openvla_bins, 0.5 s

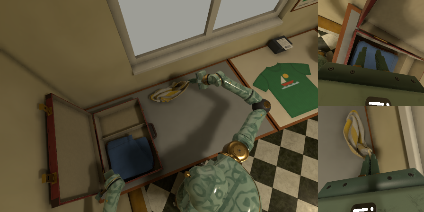R 216 -172 1057, -62 -6 78, -31 -90 -32, 3. L -279 422 884, -37 30 88, -47 -88 10, 26. Base. Camera 1110, -7 -41 -91

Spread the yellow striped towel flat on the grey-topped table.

170 133 89 134 138 132 0 128 128 128 128 128 128 60 128 128 128
